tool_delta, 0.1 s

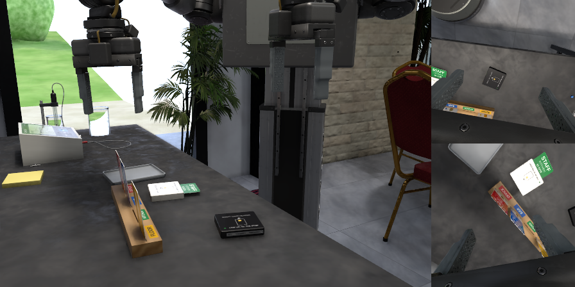R -189 98 691, 3 100 0, 100 -3 -8, 84. L 128 58 600, 0 100 0, 37 0 -93, 110. Camera 1085, 0 24 97, 100 1 0

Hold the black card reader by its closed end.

R495510498499500492500 L484500517500500532500
